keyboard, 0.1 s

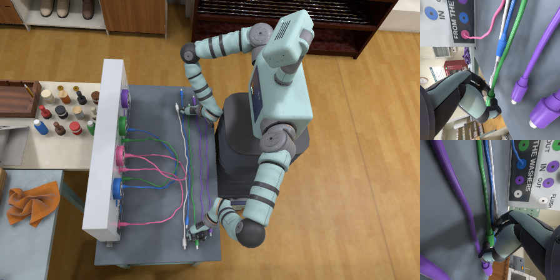R 62 1381 828, -8 76 65, -99 -1 -11, 15, tips 13 22 91, 14 61 92, 6 37 62. L 111 1353 164, 6 75 -65, 100 0 9, 6, tips 16 -25 90, 16 -49 91, 6 -38 53. Base. Camera 1382, 11 90 43, 99 -12 0

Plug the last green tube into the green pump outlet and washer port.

R> x2 thumb 1 1 0 L> x6
